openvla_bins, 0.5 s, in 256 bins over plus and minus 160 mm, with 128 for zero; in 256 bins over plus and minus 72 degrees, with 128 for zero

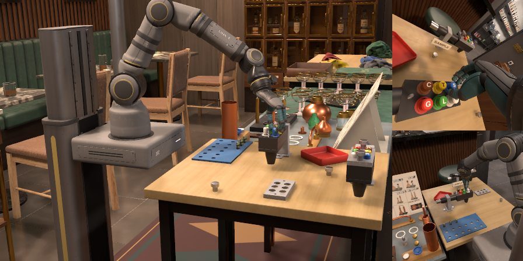R 235 -9 1443, 3 97 25, 47 21 -86, 20, tips 12 23 104, 20 55 105, 5 55 106. Base. Camera 488, -3 -97 -25

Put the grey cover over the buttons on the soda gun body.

124 126 88 128 110 123 84 128 124 128 128 133 128 128 132 127 128 128 128
